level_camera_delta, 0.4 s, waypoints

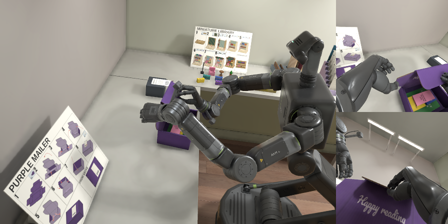R 103 669 1142, -99 -3 -16, 3 -100 -2, 1, tips 15 38 124, 20 52 125, 4 54 125, -13 54 123, -28 52 110. L 6 655 960, 16 71 69, 97 0 -22, 35, tips 15 -22 124, 21 -72 125, 4 -72 125, -12 -72 122, -28 -74 109. Base. Camera 1658, 5 56 83, 100 -9 0

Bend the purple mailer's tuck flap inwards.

R505477499492501471503t500498500i500501500m500502500r500502500l500501500 L500500500500500500501t500499500i500500500m500500499r500500500l500500500 B500500500
